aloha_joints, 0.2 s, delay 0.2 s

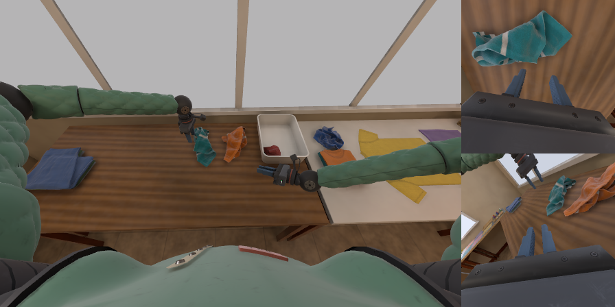R joints 87 61 -140 130 89 28 171, 514 -139 185, 41 88 -23, 79 -47 -40, 15. L joints 87 46 -111 104 82 -68 -38, 742 221 163, 0 0 -100, -99 15 0, 49. Torso joints 844. Base. Head 0 52. Camera 139 -1 795, 61 0 -79, 0 -100 0
[1.526, 0.800, -1.931, 1.822, 1.431, -1.195, -0.665, 0.45, 1.515, 1.072, -2.436, 2.273, 1.560, 0.491, 2.992, 0.14, 0.844, 0.000, 0.000, 0.000, 0.000, 0.908]

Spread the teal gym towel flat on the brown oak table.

[1.522, 0.818, -1.938, 1.859, 1.368, -1.166, -0.640, 0.45, 1.515, 1.072, -2.436, 2.274, 1.561, 0.491, 2.990, 0.14, 0.844, 0.000, 0.000, 0.001, 0.002, 0.907]
